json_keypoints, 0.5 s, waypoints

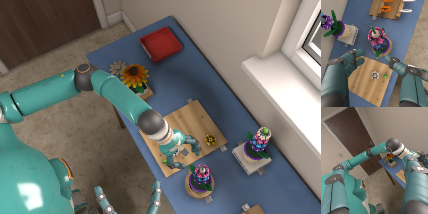R 311 -222 1218, 35 93 -7, 83 -35 -43, 126, tips 0 -75 146, 12 74 147, -12 74 147. L 535 -173 971, 31 -41 -86, -95 -21 -24, 46, tips 0 32 145, 12 -31 146, -12 -31 147. Base. Camera 304 -453 2014, 22 42 -88, 83 -55 -5
{"right": {"points": [268.7, -334.3, 1225.9, 250.5, -197.0, 1249.4, 372.0, -247.8, 1186.1], "thumb": [0.0, -74.9, 145.6], "index": [11.5, 73.6, 146.7], "middle": [-11.5, 73.6, 146.7]}, "left": {"points": [497.7, -124.3, 1074.3, 503.3, -180.0, 963.1, 566.0, -166.2, 979.0], "thumb": [0.0, 32.1, 145.0], "index": [11.5, -30.9, 146.5], "middle": [-11.5, -31.5, 146.8]}, "base": [0.0, 0.0, 0.000]}

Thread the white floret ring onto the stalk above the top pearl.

{"right": {"points": [268.6, -334.1, 1226.0, 250.4, -196.8, 1249.6, 371.9, -247.6, 1186.3]}, "left": {"points": [547.2, -3.6, 941.9, 506.2, -60.1, 838.8, 567.5, -82.9, 848.0], "thumb": [0.0, 32.2, 145.0], "index": [11.5, -30.8, 146.3], "middle": [-11.5, -31.6, 146.7]}, "base": [0.2, 0.2, 0.000]}
